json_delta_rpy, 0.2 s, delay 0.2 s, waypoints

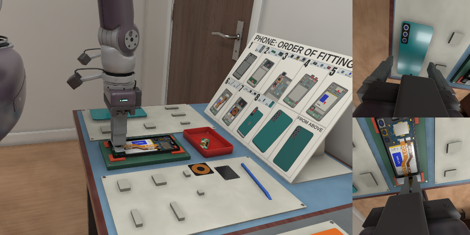R 333 -28 46, 1 1 -100, -1 -100 -1, 9. L 374 214 43, 0 0 -100, 1 -100 0, 94. Base. Camera 194 -640 362, 38 84 -38, 92 -38 8

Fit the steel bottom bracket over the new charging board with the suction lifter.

{"right": {"position": {"x": -0.5, "y": -0.7, "z": -6.6}, "rotation": {"roll": 0.2, "pitch": 0.1, "yaw": 0.1}, "grip": 0.00}, "left": {"position": {"x": 0.1, "y": -0.7, "z": 0.1}, "rotation": {"roll": -0.3, "pitch": 0.1, "yaw": 0.0}}, "base": {"forward": 0.2, "left": 0.2, "turn_left": 0.0}}
